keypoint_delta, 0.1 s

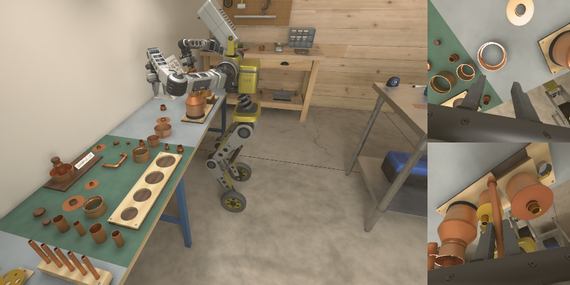R -153 473 1560, 29 94 -18, 56 -1 83, 14. L -312 456 1160, 0 100 0, 85 0 52, 43. Base. Camera 720, -1 57 82, 100 2 0

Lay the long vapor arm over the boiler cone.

R493484468553482505531482485 L500500500
